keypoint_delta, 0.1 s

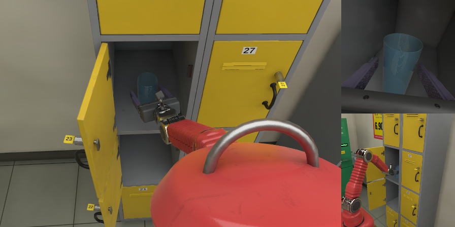R -29 896 806, -34 37 87, 93 0 37, 98. Camera 1410, 5 78 62, 100 -7 0

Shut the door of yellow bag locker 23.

R512469462502513497503514495
